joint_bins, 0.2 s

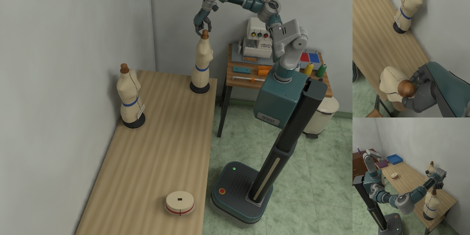R joints 124 47 -109 76 114 -88 -15, 563 -255 1240, -28 -25 -93, 69 62 -37, 25, tips 15 19 125, 15 75 125, 7 43 74, -10 40 66, -21 39 59. Torso joints 756. Base. Camera -1 988 2113, 33 -54 -78, -85 -52 0

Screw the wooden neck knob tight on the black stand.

118 124 142 119 138 110 42 66 128 128 128 128 128 128 128 128 128 128 128 128 128 128 128 128 128 128 128
